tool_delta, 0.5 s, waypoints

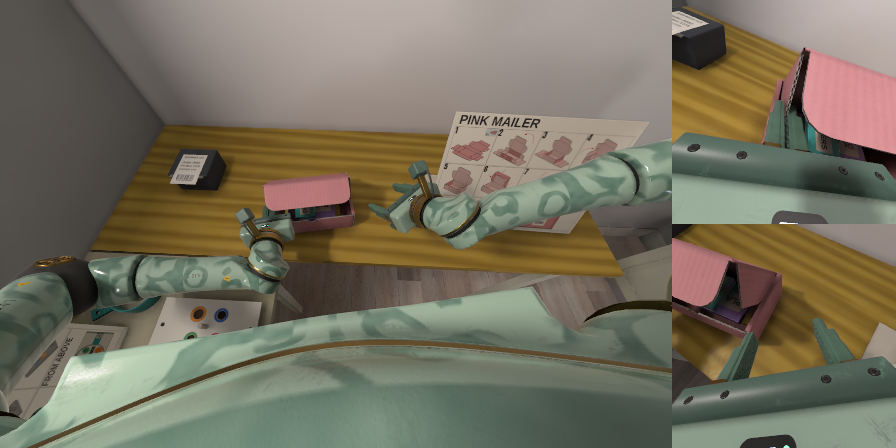R 122 455 315, -39 64 66, 76 -18 62, 70. L -170 493 318, -15 33 93, 98 -4 18, 2. Base. Head -8 62. Camera 1376, 0 88 47, 100 0 0

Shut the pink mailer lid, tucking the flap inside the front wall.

R542504485527478473500 L500500500500501500498 B500500500
